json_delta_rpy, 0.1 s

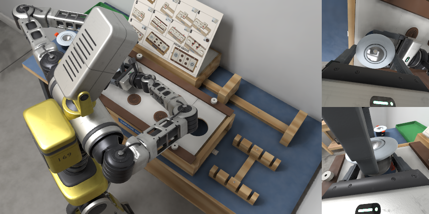R 304 287 973, -28 89 -36, 94 33 6, 86. L 300 291 1018, 13 -18 -98, 30 -93 21, 102. Base. Camera -150 -693 2208, 34 47 -81, 84 -55 3

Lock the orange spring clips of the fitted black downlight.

{"right": {"position": {"x": 1.5, "y": 0.5, "z": -1.8}, "rotation": {"roll": -0.5, "pitch": 1.1, "yaw": 0.0}, "grip": 0.70}, "left": {"position": {"x": 2.3, "y": 1.1, "z": -1.8}, "rotation": {"roll": -0.2, "pitch": 0.9, "yaw": 0.0}, "grip": 0.78}}
